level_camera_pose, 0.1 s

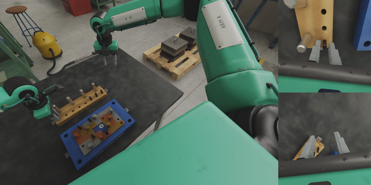R -161 423 531, -1 100 0, 100 1 1, 45. L -394 517 249, 0 100 0, 51 0 -86, 20. Base. Camera 571, 0 79 61, 100 0 0
R460606383499600500600501501045 L402629312500600500551500414020 B500500500

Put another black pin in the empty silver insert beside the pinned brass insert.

L402630312500600500551500414020
